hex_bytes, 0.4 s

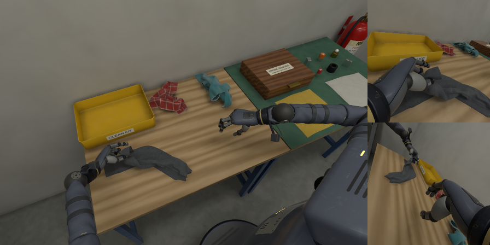R 180 732 486, -37 93 7, -91 -37 18, 50, tips 15 15 125, 24 79 126, 6 80 125, -10 40 66, -21 39 60. L -259 802 410, 73 63 26, 25 10 -96, 9, tips 22 -46 122, 23 -99 126, 5 -41 123, -10 -43 57, -22 -42 52. Base. Camera 875, -1 81 59, 100 1 0

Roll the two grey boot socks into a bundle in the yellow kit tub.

8008008008008008007B2800800800800800800800800800800800800800800800A5E83680E6677ADAA9E4C800800800800800800800800800800800800800800800800800800
